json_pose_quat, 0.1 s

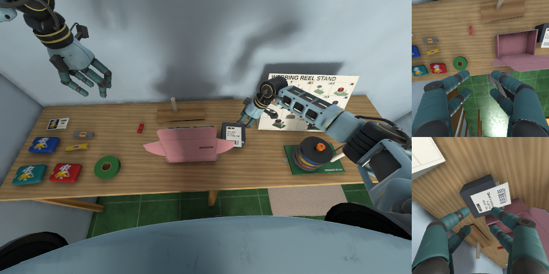R 546 -219 986, 13 23 -97, -86 51 0, 34, tips 19 -25 131, 19 25 131, -19 25 131, -19 -25 131. L 502 274 1261, 0 0 -100, -17 -99 0, 36, tips 18 26 131, 19 -26 131, -19 -26 131, -19 26 131. Base. Camera 121 -7 1603, 49 -4 -87, -9 -100 0
{"right": {"position": [0.546, -0.219, 0.986], "rotation": [0.113, -0.493, 0.860, 0.067], "gripper": 0.034, "thumb": [0.019, -0.025, 0.131], "index": [0.019, 0.025, 0.131], "middle": [-0.019, 0.025, 0.131], "ring": [-0.019, -0.025, 0.131]}, "left": {"position": [0.502, 0.274, 1.261], "rotation": [0.001, -0.996, 0.086, 0.001], "gripper": 0.036, "thumb": [0.018, 0.026, 0.131], "index": [0.019, -0.026, 0.131], "middle": [-0.019, -0.026, 0.131], "ring": [-0.019, 0.026, 0.131]}, "base": [0.000, 0.000, 0.000]}

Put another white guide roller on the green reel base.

{"right": {"position": [0.546, -0.220, 0.986], "rotation": [0.113, -0.493, 0.860, 0.068], "middle": [-0.019, 0.026, 0.132]}, "left": {"position": [0.502, 0.273, 1.261], "middle": [-0.019, -0.027, 0.131], "ring": [-0.019, 0.027, 0.131]}, "base": [0.011, 0.053, 0.000]}
